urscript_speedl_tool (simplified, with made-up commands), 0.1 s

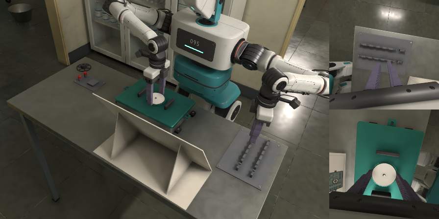R 2 793 986, 0 100 0, 55 0 84, 79. L 368 752 722, 0 100 0, -27 0 -96, 23. Base. Camera 1714, 3 66 75, 100 -5 0

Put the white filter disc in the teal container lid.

right: speedl(in_tool([0.000, 0.000, 0.000, 0.00, 0.00, 0.00]), a=5)
right: rq_move(76)
left: speedl(in_tool([0.000, 0.000, 0.000, 0.00, 0.00, 0.00]), a=5)
left: rq_move(210)
set_base([0.000, 0.000, 0.00])
